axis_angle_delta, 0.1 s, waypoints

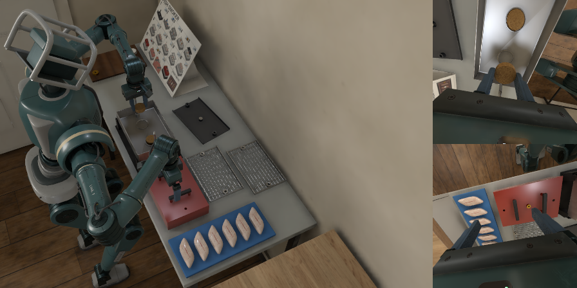R 271 -375 1030, 0 0 -100, 0 100 0, 110. L 329 72 971, 0 0 -100, -100 -1 0, 42. Base. Camera -24 -1195 2319, 31 55 -78, 89 -46 3

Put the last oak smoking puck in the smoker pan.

right position: 0.0 0.0 0.0
left position: 0.1 -0.2 -3.7; rotation: -0.14 0.21 0.97 0.9; gripper: 4.0
base: -0.1 0.0 0.0
